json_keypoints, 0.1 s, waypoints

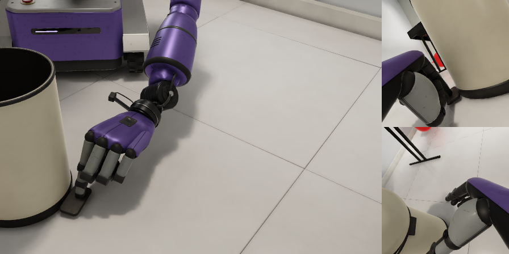R 761 -344 340, 31 83 -47, 74 -52 -42, 168, tips 26 -19 216, 37 182 218, 7 183 219, -22 184 213, -49 181 180. L 928 59 30, 48 -47 -74, -67 36 -65, 0, tips 36 -77 140, 30 -85 218, 11 -77 130, -17 -70 116, -39 -68 105. Camera 1714 159 803, -79 17 -59, 17 98 5
{"right": {"points": [723.5, -443.8, 396.2, 691.3, -295.7, 380.0, 831.0, -393.2, 300.7], "thumb": [26.2, -18.5, 216.2], "index": [36.8, 182.3, 218.3], "middle": [7.0, 183.1, 219.3], "ring": [-21.9, 183.8, 212.8], "little": [-49.1, 180.7, 180.0]}, "left": {"points": [870.5, 115.4, 119.6, 921.0, 62.8, 23.8, 934.4, 55.6, 36.9], "thumb": [36.4, -77.3, 140.3], "index": [29.9, -84.9, 218.1], "middle": [10.5, -76.6, 130.2], "ring": [-17.4, -70.4, 115.8], "little": [-38.8, -67.8, 104.9]}}

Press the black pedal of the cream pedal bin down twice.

{"right": {"points": [723.8, -443.7, 395.5, 691.6, -295.6, 379.7, 831.2, -393.0, 300.0], "thumb": [26.1, -18.5, 216.2], "index": [36.9, 182.3, 218.3], "middle": [6.9, 183.1, 219.3]}, "left": {"points": [870.9, 116.0, 109.7, 920.9, 63.9, 13.4, 934.5, 56.9, 26.3], "thumb": [37.0, -76.9, 140.0], "index": [28.9, -84.9, 218.1], "middle": [10.5, -76.7, 130.2], "ring": [-17.7, -70.7, 115.8], "little": [-38.8, -67.8, 104.8]}}
